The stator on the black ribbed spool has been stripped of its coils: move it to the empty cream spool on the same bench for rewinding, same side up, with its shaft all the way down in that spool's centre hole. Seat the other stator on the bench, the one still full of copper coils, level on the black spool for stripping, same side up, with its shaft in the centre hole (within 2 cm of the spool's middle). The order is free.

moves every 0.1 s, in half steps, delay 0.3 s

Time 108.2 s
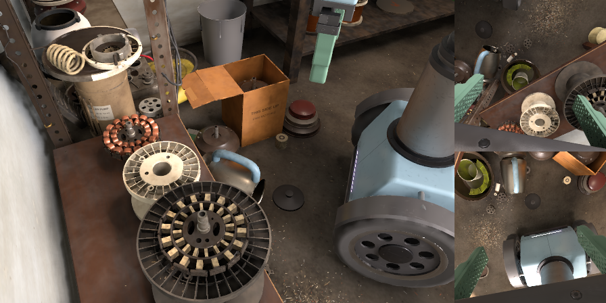C547 R534568447500600500535500594110e577528507 L535569360500600500467500406110e574507296

hold
L495502496500490503500
L489504488501474506496
L482506481501456508500
L474510475501440511500
L468512467504428514500
L463512463509418517495
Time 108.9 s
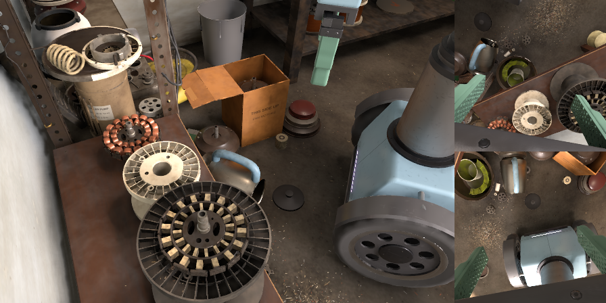C547 R534568447499600500535500594110e577528507 L533569358496600500485499401106e575511295

L460514463511414519500e507648501
L461514462514410518497e516596505
L463512460516412518500e524556501
L463514460519412518497e527542498
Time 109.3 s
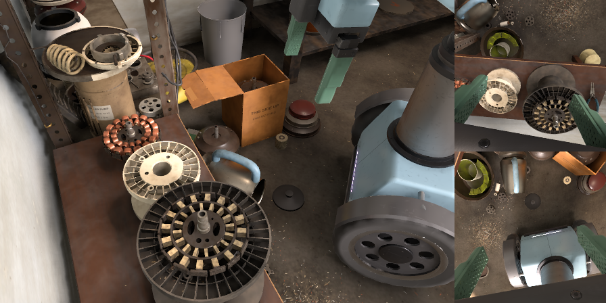C547 R534568447499600500535500594110e577528507 L527572352486599501535506407101e577531292

L463514460522414517500e527546501
L461512462526414518497e524554509
L461510462529416518500
L461512462531418519497
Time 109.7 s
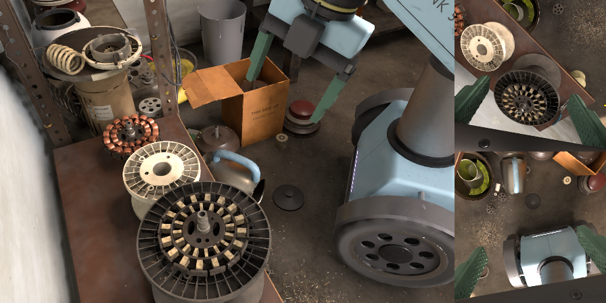C547 R534568447499600500535500594110e577528507 L518575343473596499583523450095e581546293

L461512462534418519500
L461512462536418519497
L461510462539420518500
L463510460542422518497e509554530
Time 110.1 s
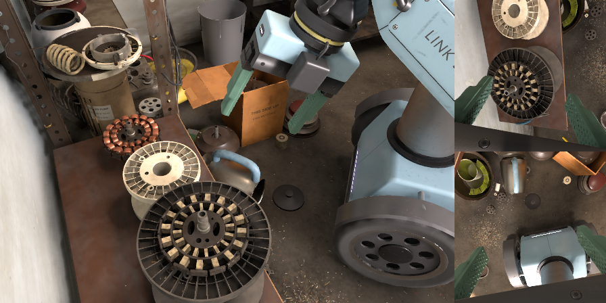C547 R534568447499600500535500594110e577528507 L510578334460592499591540515089e586559296

L463510460546424519500e507552533
L461510459548424520500e498566554
L463508463546430519500e481578579
L468506467543440516497e462580605
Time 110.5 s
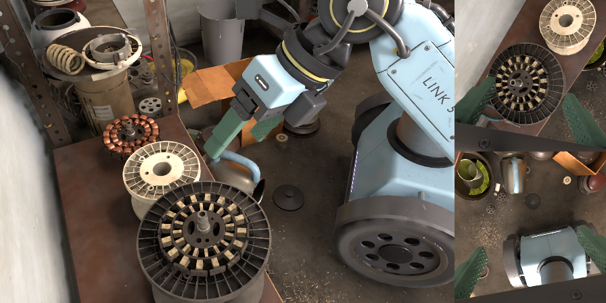C547 R534568447499600500535500594110e577528507 L502580325449586498557536574083e589571302

L474506475536454513500e455564608
L479504481527466511500e458540592
L487502487515478507500e472520557
L495502496506490502500
